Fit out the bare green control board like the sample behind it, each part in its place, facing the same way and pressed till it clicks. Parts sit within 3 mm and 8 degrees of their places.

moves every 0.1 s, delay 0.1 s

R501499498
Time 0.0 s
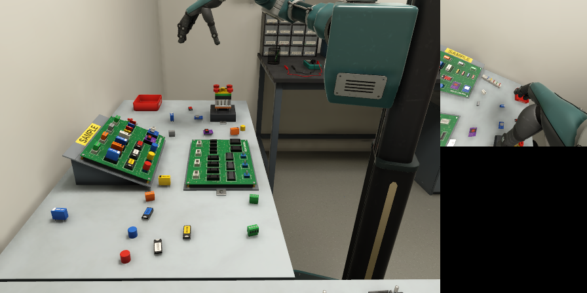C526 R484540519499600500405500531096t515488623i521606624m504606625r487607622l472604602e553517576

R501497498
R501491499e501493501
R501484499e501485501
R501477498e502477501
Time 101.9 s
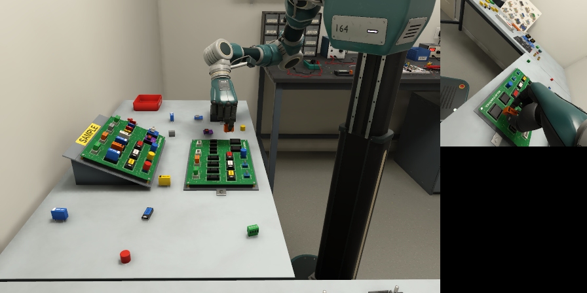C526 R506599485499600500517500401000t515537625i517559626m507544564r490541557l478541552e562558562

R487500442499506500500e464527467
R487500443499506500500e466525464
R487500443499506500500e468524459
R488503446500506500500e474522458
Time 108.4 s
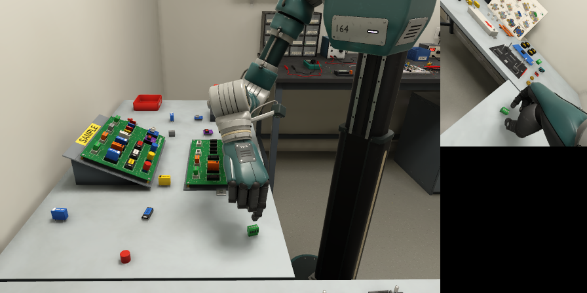C526 R515605387499600500529501404013t515527624i516566626m506543574r490540566l479540559e523578487

R503508496e496498500
hold
hold
hold
hold
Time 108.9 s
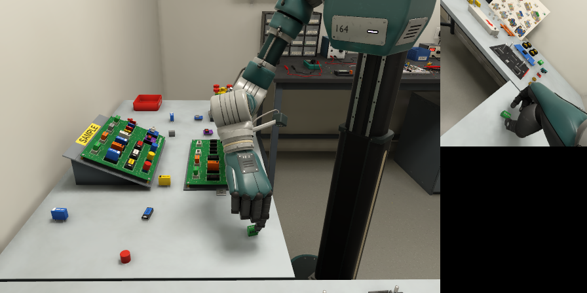C526 R516607385499600499530500404013t515527624i516566626m506543574r490540566l479540559e520577486

hold
R501500501
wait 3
R502503500500499500500
R502507500500498500500
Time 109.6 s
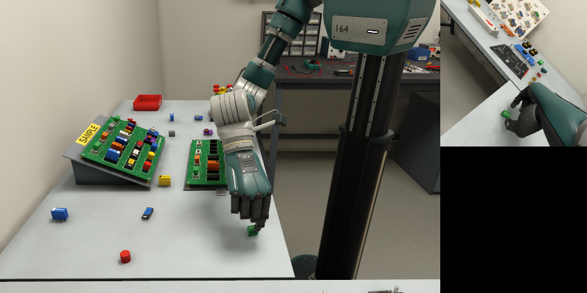C526 R516607386499600499530500404013t515527624i516566626m506543574r490540566l479540559e520577486

R502509500
R501509500
R501507500
R501505500
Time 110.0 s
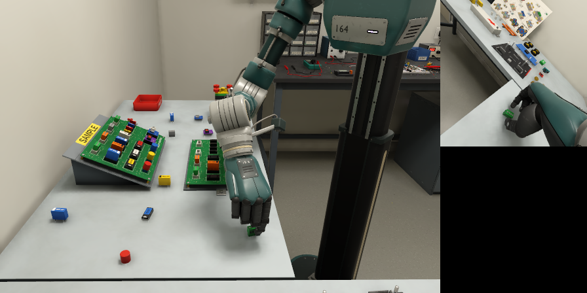C526 R516611386500600499531500405013t515527624i516566626m506543574r490540566l479540559e521577487

hold
hold
hold
Rt500505500i500494500
hold
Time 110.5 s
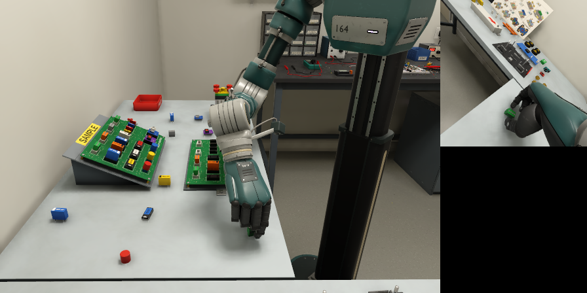C526 R516612386499600499531500405013t515527624i516566626m506543574r490540566l479540559e521577487

Rt500505500i500493500
Rt500505500i500493500
Rt500505500i501493500
Rt500503500
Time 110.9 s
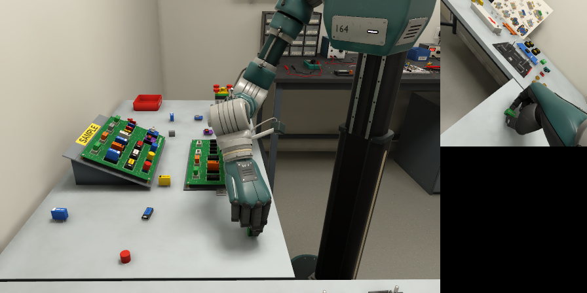C526 R516612386499600499531500405003t515533625i516559626m506543574r490540566l479540559e521577487

Rt500505498i501492497
Rt501511496i502487495m500500497r500500498l500500498
Rt502516494i503485493r500500497
Rm500500497l500500497
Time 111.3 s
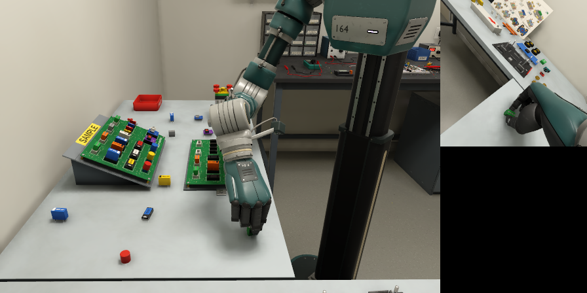C526 R516612386499600499531500405001t515533625i516555626m506543573r490540565l479540559e521577487

R501497500i502486494m500500497r500500497
R501492500t502514496m500500497r500500497l501501498
R500484502500499500500m500500497r500500497l501501498
R499476506500498500500
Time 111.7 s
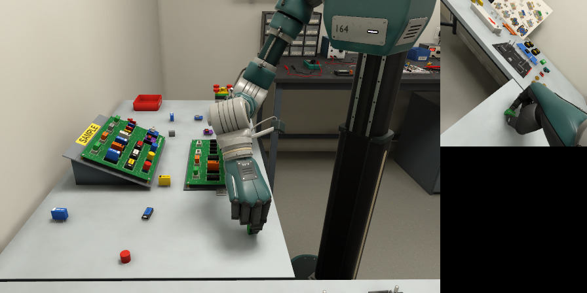C526 R516611386499600499531500405000t515534624i516556626m506544569r491540561l479540555e521577487

R496472516501494500500t502514495m500500497r500500497l500500498
R492472529501489500500
R488478541500485500500m500500497r499501498l500500498
R485485549500482500500
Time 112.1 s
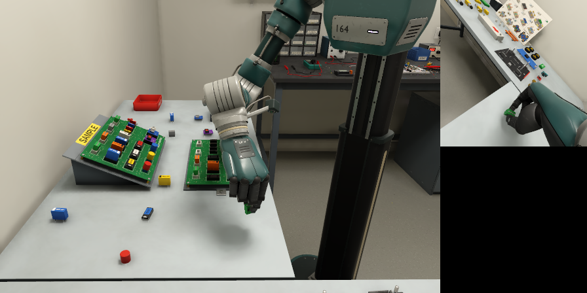C526 R514600392499600500539500408000t515534624i516556625m506544566r491540558l479541553e515575490

R484493553500480500500
R483497554500480500500m500501498r500501499l500501499e486487539
R483500554501480499500e489486538
R484500554501479499500e490484537
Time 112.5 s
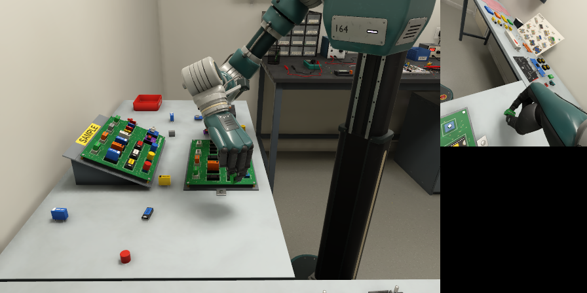C526 R507596413499600499561500421001t515534624i516556625m506544564r490541557l479541552e508570506

R483501555501479500500r500502499e490482537
R483501555500480500500
R483500554501480500500
R483500554501480500500
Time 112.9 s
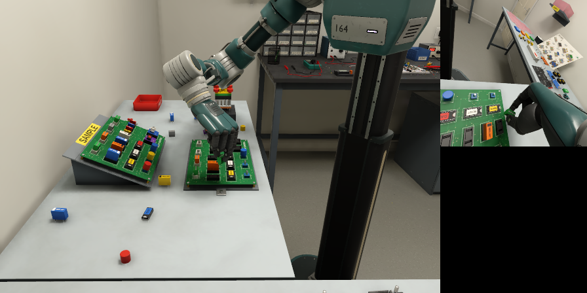C526 R500596435499600499581500442001t515534624i516556625m506545563r490543556l478542551e504563522

R483500554501480500500
R483501554501480500500
R484501554501480500500
R484503554500480500500
